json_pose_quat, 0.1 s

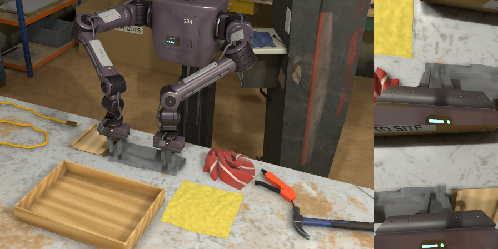R 519 -113 53, 0 0 -100, 5 -100 0, 24. L 511 112 52, 0 -1 -100, 3 -100 1, 24. Base. Camera 1834 669 1114, -80 -29 -53, -37 93 3
{"right": {"position": [0.519, -0.113, 0.053], "rotation": [0.002, -1.000, -0.025, -0.002], "gripper": 0.024}, "left": {"position": [0.511, 0.112, 0.052], "rotation": [0.004, 1.000, 0.016, -0.001], "gripper": 0.024}, "base": [0.000, 0.000, 0.000]}

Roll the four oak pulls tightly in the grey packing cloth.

{"right": {"position": [0.518, -0.115, 0.054], "rotation": [0.003, -1.000, -0.008, 0.003]}, "left": {"position": [0.511, 0.111, 0.053], "rotation": [0.004, 1.000, 0.027, -0.001]}}
